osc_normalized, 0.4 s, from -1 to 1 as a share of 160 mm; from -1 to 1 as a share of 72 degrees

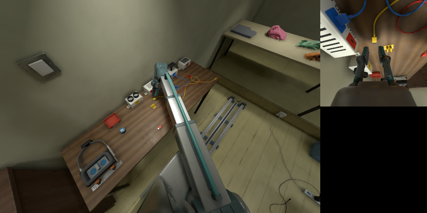R 369 641 78, -24 5 -97, -20 -98 0, 26. Base. Camera 4 218 768, 37 37 -85, 70 -71 0

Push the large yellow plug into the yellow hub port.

[-0.004, 0.003, -0.040, 0.000, 0.000, 0.000, 0.46, 0.000, 0.000, 0.000]
